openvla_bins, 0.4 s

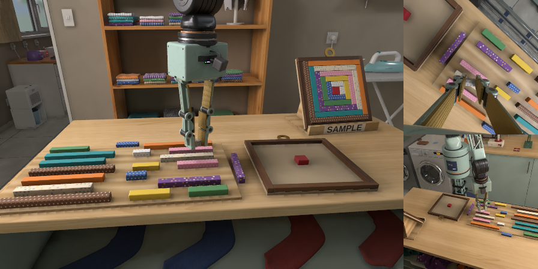R -14 9 696, -2 91 41, -81 22 -54, 28. Base. Camera 371, 0 -92 -40

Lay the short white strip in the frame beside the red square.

220 127 129 128 63 99 27 128 128 128
